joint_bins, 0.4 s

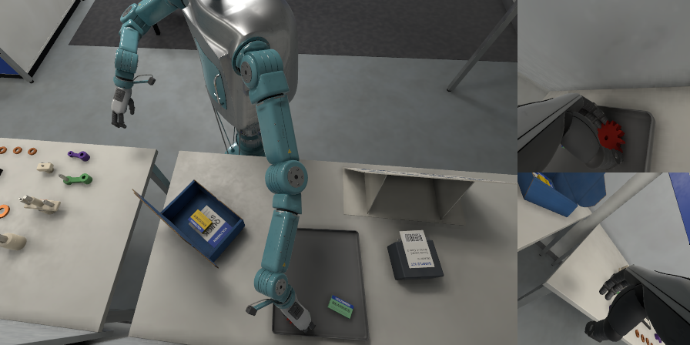R joints 58 38 -68 119 31 -73 29, 474 -102 957, 20 -15 -97, 76 65 5, 52, tips 15 13 124, 22 80 125, 4 80 126. L joints 23 57 4 37 14 -66 77, 286 804 839, 0 2 -100, 33 -94 -2, 48, tips 15 -11 124, 21 -74 125, 5 -75 125. Torso joints 353. Base. Camera 332 747 1791, -19 -40 -90, -86 51 -5

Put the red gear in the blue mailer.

128 129 128 128 128 128 128 139 128 128 128 128 128 128 128 128 128 108 138 140 160 138 105 129 88 128 128 128 128 128 128 128 128 128 128 128 128 128
